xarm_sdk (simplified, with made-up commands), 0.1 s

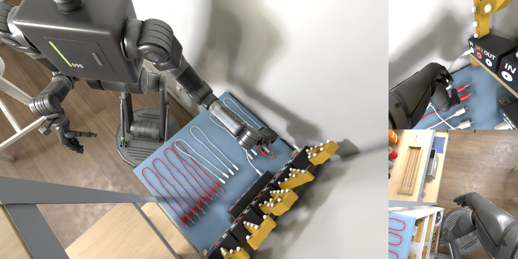R 263 -88 121, 4 69 -72, 53 -62 -58, 96, tips 15 -12 123, 21 106 124, 4 106 125, -13 107 122, -28 104 102. L 161 723 78, 16 30 -94, 71 -70 -11, 8, tips 17 -31 106, 18 -64 108, 6 -43 74, -10 -40 66, -22 -39 60. Base. Camera 449 380 940, -35 -1 -94, -11 99 3
right.set_servo_cartesian([263.1, -88.0, 121.4, -141.3, -23.0, 23.0])
right.set_gripper_position(850)
right.move_thumb(15.0, -12.1, 123.1)
right.move_index(21.1, 105.7, 124.2)
right.move_middle(4.0, 106.4, 125.3)
right.move_ring(-12.5, 106.7, 121.6)
right.move_little(-28.1, 104.4, 102.2)
left.set_servo_cartesian([161.2, 722.8, 78.2, -173.5, -18.9, 43.5])
left.set_gripper_position(70)
left.move_thumb(17.4, -30.6, 105.8)
left.move_index(17.6, -63.5, 108.1)
left.move_middle(6.5, -43.5, 74.1)
left.move_ring(-10.1, -40.1, 66.2)
left.move_little(-21.6, -38.9, 59.6)
base.move(0.0, 0.0, 0.0)

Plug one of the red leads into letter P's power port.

right.set_servo_cartesian([263.1, -88.0, 121.6, -141.3, -23.0, 23.0])
right.move_thumb(14.9, -12.0, 123.1)
right.move_index(21.1, 105.6, 124.3)
right.move_middle(3.9, 106.3, 125.3)
right.move_ring(-12.6, 106.7, 121.6)
right.move_little(-28.2, 104.3, 102.2)
left.set_servo_cartesian([143.5, 721.3, 42.7, -178.6, -17.3, 44.1])
left.set_gripper_position(73)
left.move_thumb(17.3, -30.4, 105.8)
left.move_index(17.3, -63.3, 108.0)
left.move_middle(5.7, -43.7, 74.7)
left.move_ring(-10.1, -40.2, 66.2)
left.move_little(-21.4, -38.9, 59.6)
base.move(0.1, 0.1, 0.0)
